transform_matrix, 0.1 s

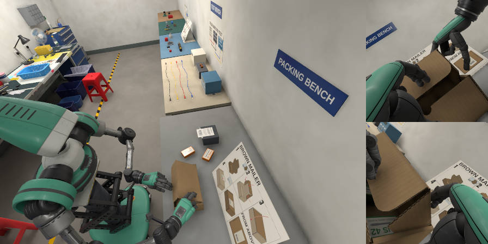R 608 -226 112, 33 37 -87, 58 65 50, 74, tips 15 2 124, 24 90 126, 6 91 125, -10 40 66, -22 39 60. L 496 -127 99, 72 -27 -64, -59 24 -77, 71, tips 15 -4 125, 23 -89 126, 6 -90 125, -10 -40 66, -21 -39 60. Base. Camera 636 -536 961, 1 72 -69, 99 -11 -11
right matrix: -0.747 0.577 0.330 0.608 0.664 0.647 0.373 -0.226 0.002 0.498 -0.867 0.112; gripper: 0.074; thumb: 0.015 0.002 0.124; index: 0.024 0.090 0.126; middle: 0.006 0.091 0.125; ring: -0.010 0.040 0.066; little: -0.022 0.039 0.060
left matrix: -0.354 -0.595 0.722 0.496 -0.935 0.236 -0.265 -0.127 -0.012 -0.769 -0.639 0.099; gripper: 0.071; thumb: 0.015 -0.004 0.125; index: 0.023 -0.089 0.126; middle: 0.006 -0.090 0.125; ring: -0.010 -0.040 0.066; little: -0.021 -0.039 0.060
base: 0.000 0.000 0.000

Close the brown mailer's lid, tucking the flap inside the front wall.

right matrix: -0.747 0.578 0.330 0.603 0.665 0.648 0.371 -0.227 0.001 0.496 -0.868 0.111; gripper: 0.073; thumb: 0.016 0.002 0.124; index: 0.024 0.088 0.126; little: -0.021 0.039 0.060
left matrix: -0.356 -0.597 0.719 0.510 -0.934 0.237 -0.266 -0.128 -0.011 -0.766 -0.643 0.087; gripper: 0.070; index: 0.024 -0.090 0.126; middle: 0.006 -0.089 0.125; ring: -0.010 -0.040 0.065; little: -0.021 -0.039 0.059
